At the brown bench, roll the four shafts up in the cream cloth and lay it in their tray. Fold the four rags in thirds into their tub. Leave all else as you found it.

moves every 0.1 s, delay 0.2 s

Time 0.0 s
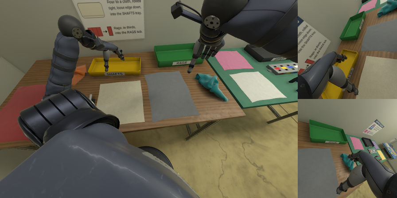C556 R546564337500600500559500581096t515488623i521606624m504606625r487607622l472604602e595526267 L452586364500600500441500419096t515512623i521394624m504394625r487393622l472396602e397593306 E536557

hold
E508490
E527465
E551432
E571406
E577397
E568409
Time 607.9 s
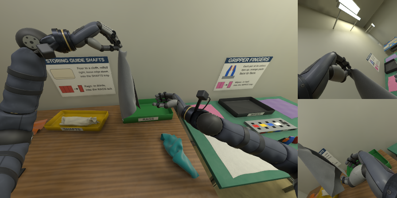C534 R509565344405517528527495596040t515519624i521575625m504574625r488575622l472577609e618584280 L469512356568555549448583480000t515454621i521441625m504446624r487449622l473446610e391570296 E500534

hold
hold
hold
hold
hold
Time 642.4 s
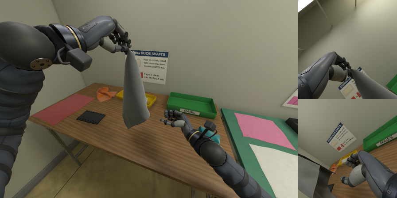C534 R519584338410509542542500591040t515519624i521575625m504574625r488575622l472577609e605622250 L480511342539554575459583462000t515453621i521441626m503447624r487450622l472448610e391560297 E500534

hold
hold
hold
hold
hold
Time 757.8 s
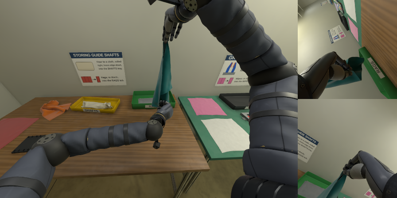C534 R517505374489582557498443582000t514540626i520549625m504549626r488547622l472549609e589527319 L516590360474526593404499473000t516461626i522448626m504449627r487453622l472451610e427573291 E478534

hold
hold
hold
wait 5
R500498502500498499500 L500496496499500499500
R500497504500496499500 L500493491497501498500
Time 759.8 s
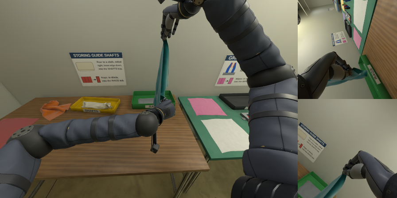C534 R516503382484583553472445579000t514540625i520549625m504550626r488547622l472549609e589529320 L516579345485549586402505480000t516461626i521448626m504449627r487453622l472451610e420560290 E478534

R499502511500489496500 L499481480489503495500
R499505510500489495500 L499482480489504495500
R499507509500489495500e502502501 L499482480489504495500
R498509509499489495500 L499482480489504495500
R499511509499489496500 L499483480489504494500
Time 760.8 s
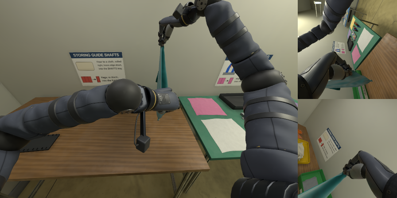C534 R515513392479588543434455560000t514540625i521549625m504550626r488547622l472549609e589535323 L516562323508580560402518490000t516461626i521448626m504449627r487452622l472451610e412551287 E478534

R498522504500489495500 L499488486489504495500
R499523503500489496500 L499489487489504495500
R500524502500489496500 L499490489490504495500
R500525502499489495500 L499491490490503495500
R499525501499490495500 L499492491490503495500
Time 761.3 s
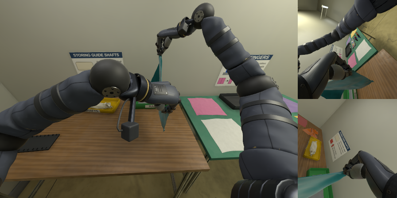C534 R514525393478590538419461544000t514541625i521549625m504550626r488547622l472549609e589541324 L516556316520588542404526492000t516461626i521448626m504449627r487452622l472451610e411552286 E478534

R498524500499491496500 L499492492491503495500
R499523499500491496500e503507500 L499493493491503496500
R500522499500492497500 L500494493492503496500
R500521498500492497500 L500494494493503496500
R499521498499493497500 L499495495493503497500
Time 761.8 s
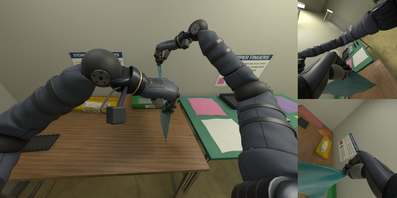C534 R513538393479592534410468529000t514541625i521549625m504550626r488547622l472549609e590546324 L516552311530592526406532492000t516461626i521448626m504449627r487452622l472451610e411555287 E478534

R499519498499494497500 L499496496493502497500
R499517498499494497500 L499496497494502497500
R500514498500495497500 L500497497495502498500
R500511498500496498500 L500498498496501498500
R500507499 L500498498
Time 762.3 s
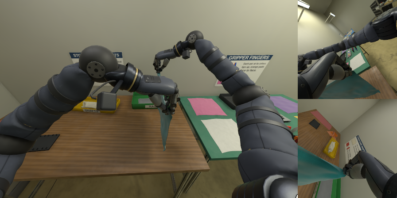C534 R513548392480593531406473519000t514541625i521549625m504550626r488547622l472549609e590550325 L515550309535593514407537492000t516461626i521448626m504449627r487452622l472451610e411557287 E478534

hold
hold
hold
hold
hold
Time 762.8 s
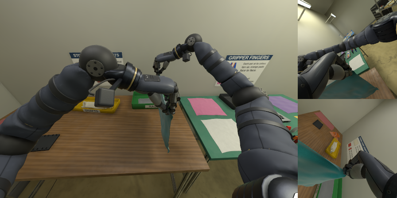C534 R513549392479593530405474517000t514541625i521549625m504550626r488547622l472549609e590551325 L515550308537592512408538492000t516461626i521448626m504449627r487452622l472451610e411558287 E478534

hold
hold
hold
hold
hold
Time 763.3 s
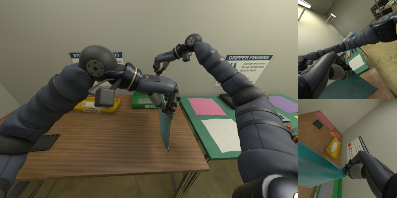C534 R513549392479593530405474517000t514541625i521549625m504550626r488547622l472549609e590551325 L515550308537592512408538492000t516461626i521448626m504449627r487452622l472451610e411558287 E478534

hold
hold
hold
hold
hold
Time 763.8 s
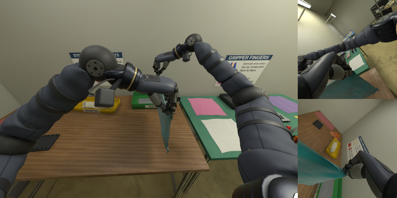C534 R513549392479593530405474517000t514541625i521549625m504550626r488547622l472549609e590551325 L515550308537592512408538492000t516461626i521448626m504449627r487452622l472451610e411558287 E478534

hold
hold
hold
hold
hold
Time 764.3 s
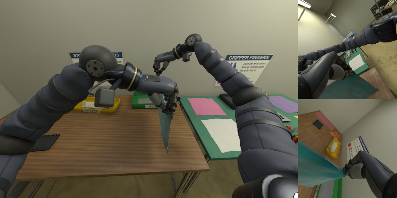C534 R513549392479593530405474517000t514541625i521549625m504550626r488547622l472549609e590551325 L515550308537592512408538492000t516461626i521448626m504449627r487452622l472451610e411558287 E478534

hold
hold
hold
hold
hold
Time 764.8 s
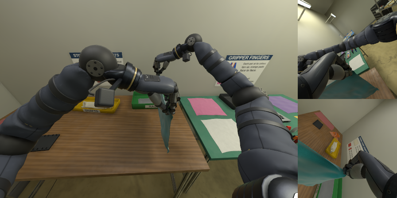C534 R513549392479593530405474517000t514541625i521549625m504550626r488547622l472549609e590551325 L515550308537592512408538492000t516461626i521448626m504449627r487452622l472451610e411558287 E478534

R501508500 L501508500
R503517500 L502517500
R503521500 L502521500
R503520500 L502520500
R501519500 L501519500
R500518500 L500518499
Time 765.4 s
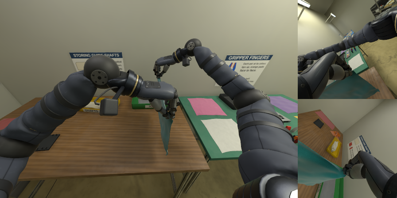C534 R514556391479593530405474517000t514541625i521549625m504550626r488547622l472549609e593554323 L516556309536592512408538492000t516461626i521448626m504449627r487452622l472451610e411563286 E478534

R498517500e504504497 L498517499
R497516500e503502498 L496517500e494509496
R495516500500500499500 L494517500
R492516499500500498500 L492516499
R488518499500500498500 L489517499
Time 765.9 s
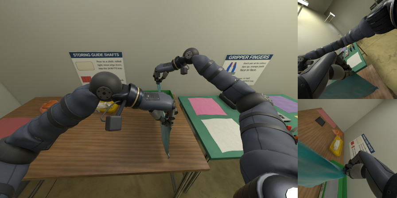C534 R513565392480593530405474517000t514541625i521549625m504550626r488547622l472549609e595556322 L515565309536592512408537492000t516461626i521448626m504449627r487452622l472451610e408568285 E478534

R486517500500500498500 L487517499
R485517500500500497500 L485518499
R483518499500500497500 L483519499
R482519499499500497500 L482519498500500499500
R481519499 L481519498
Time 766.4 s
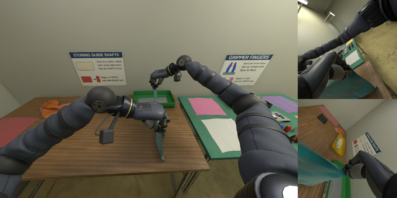C534 R507574391484594529404479517000t514541625i521549625m504550626r488547622l472549609e592559324 L509574309537592512408538492000t516461626i521448626m504449627r487452622l472451610e401576279 E478534

R480518500500500498500 L481519499500500499500
R480519499500500497500 L481519499500500499500
R481519500500500497500 L481518499
R481519500500500497500 L481518499500500499500
R481518499500500497500e486502506 L481519499
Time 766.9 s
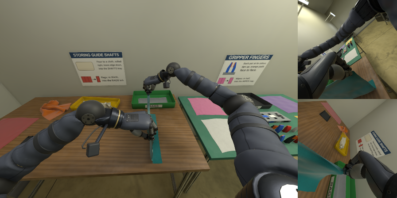C534 R496585391489595528403483517000t514541625i521549625m504551626r488547622l472549609e585562328 L499585308538592512408540492000t516461626i521448626m504449627r487453622l472451610e394585270 E478534

R481519499e486502506 L481520499500500499500
R480518499500500498500 L481519498
R481519499500500497500 L481519498500500499500
R481519500500500497500 L481518499
R481519500500500498500 L481519499500500499500
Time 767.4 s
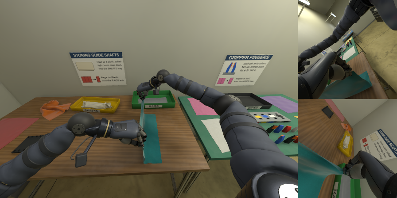C534 R486595390493596528402488517000t513541625i521549625m504551626r488547622l472549609e577564331 L489595308540591513409541492000t516461626i521448626m504449627r487453622l472451610e387592259 E478534

R481518499500500497500 L481519499500500499500
R482517499500500497500 L482518499500500498500
R482517499499500497500 L482517499500500498500
R482517500499500496500 L482517499500500498500
R482517500500500496500 L482517499
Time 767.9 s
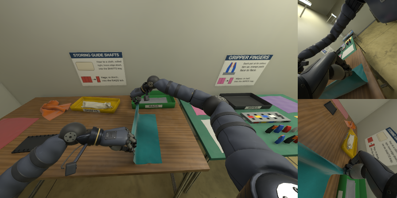C534 R476605390498596527402494517000t513541625i521549625m504551626r488547622l472549609e567567334 L479605307543589513411544492000t516461626i521448626m504449627r487453622l472451610e383598249 E478534

R482517500500500497500 L482517499500500498500
R482517499500500497500 L482517499
R482516499500500496500e478501502 L482517499500500498500e495503485
R482516500500500496500e478500501 L482517499
R482516500500500497500 L482517499500500498500
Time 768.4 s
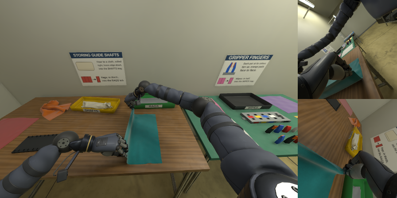C534 R468613390504597525402500518000t513541625i521549625m504551626r488547622l472549609e558569335 L470613307545588513412547492000t516461626i521448626m504449627r487453622l472451610e381601241 E478534

R483517499500500497500 L483516499500500498500
R484516500500500497500 L484516499500500498500
R483514500500500497500 L484515498500500497500
R484512499500500496500 L484513498500500496500
R485511499500500496500 L484511499500500496500
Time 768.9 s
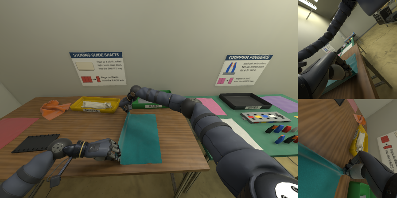C534 R458623390511596524402507518000t513541625i521549625m504551627r488547622l472549609e543571335 L460623307549586513414550492000t516461626i521448626m504449627r487453622l472451610e380604232 E478534

R485509500500500497500 L485510499501500496500
R486507500500500498500 L486508499501500496500
R486505500500500498500 L486506499500500497500
R486504500 L486504499500500498500
R487503500500500499500 L487503499500500498500
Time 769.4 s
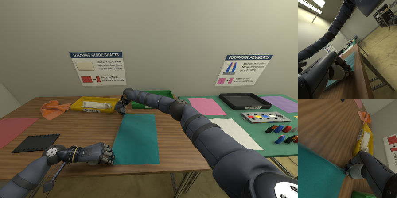C534 R451627389516596524402512518000t513541625i521549625m504551627r488547622l472549609e533572333 L453628306555582514418557493000t516461626i521448626m504449627r487453622l472451610e380606228 E478534

R492501500 L492502500
L497502500
hold
hold
E503508
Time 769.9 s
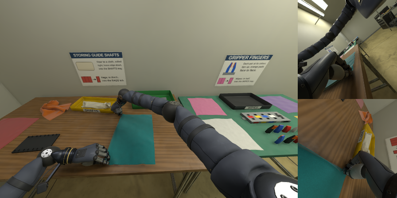C534 R446628389518596523403514518000t513541625i521549625m504551627r488547622l472549609e526572331 L448628306558580514420559493000t516461626i521448626m504449627r487453622l472451610e380606226 E478534

E512530
E522556
E527570
E524562
hold
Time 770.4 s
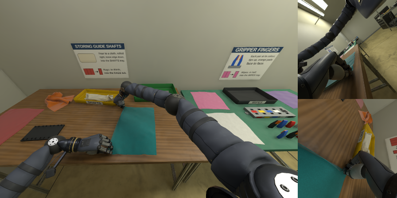C542 R454625393519596522404514523000t513541625i521549625m504551627r488547622l472549609e531569331 L452625310559580511419559497000t516461626i521448626m504449627r487453622l472451610e380603234 E481542

hold
hold
hold
hold
hold
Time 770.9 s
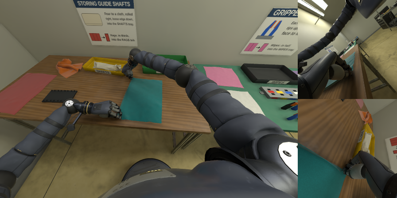C552 R465622398520596521405514529000t513541625i521549625m504551627r488547622l472549609e538565331 L458622315559580507419559502000t516461626i521448626m504449627r487453622l472451610e380599243 E485552

hold
R497500500t503516494i500492497m500494497r499501500l500501500 L500500500t501481493i499510496m500506496l500499500
R494499499t502510496i500496498m500497497r499503500l500503500 L499498500t500487496i499506498m500503497r500498500l500498500
R492497499t502495499i500509500m500509499r500510500l499510500 L498495500t500502498i500494499m500493498r500490500l499488500
R492495499t501500499i500507501m500502499r500505500l500505500 L496493500t500499498i500494501m501498499r500494500l499491500
R493492498t502491499i500513499m500510499r500510500l500509500 L494493500t500508498i500490499m501490499r500489500l500488500
R495488497t501495500i500506500m500503500r500504500l501504500 L493493500t500504499i500496499m500497500r500496500l501498500
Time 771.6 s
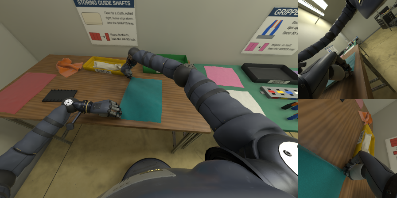C552 R462621397520596521405514529001t514539624i521554626m504556625r487554622l472556609e535565330 L457620315559581507419559502001t515461625i521445626m504445625r487446622l472442610e380599243 E485552

R498484496t501489500i500510500m500510500r500511500l500509500 L492490502t500511500i500491499m500490500r500490500l501493500
R501481496t500496500i500503500m500504500r500505500l500506500 L492487502500500501500t500504500i500496500m500496500r500495500l501496499e494490502
R506478495499503502500t500492500i500507500m500508500r500509500l500508500 L494482503499497505500t500509500i500491500m500491500r500491499l501492500
R510475494498506504500t500497500i500502500m500503500r500503500e523486505 L497479504498494510500t500504500i500497500m500496500r500495500l500495500
R515475492497507505500t500493500i500507500m500507500r500507500l500508500 L500477507498493513500t500507500i500494500m500494500r500493500l500493500
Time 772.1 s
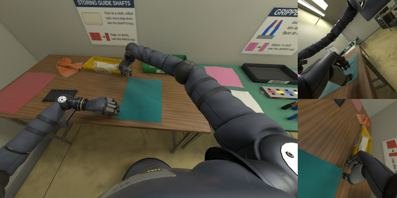C552 R462612395520596521406513530020t515529624i521565625m504565625r487565622l472566609e538561332 L453614316556582508417556501021t515471624i521435625m504435625r487435622l473433609e377594243 E485552

R518478491497508504500t500497500i500503500m500503500r500503500l500504500 L503478509497493513500
R520485491498510504500t500495500i500504500m500504500r500504500l500505500 L504484513496490509500i500496500m500497500r500496500l500496500
R521492490499513504500i500502500r500503500 L504490516495486505500t500502500m500498500
R521497489499514504500 L505495519495484503500
R522499488498515503500i500501500m500501500 L506498520496484503500t500502500i500499500m500499500r500499500l500499500
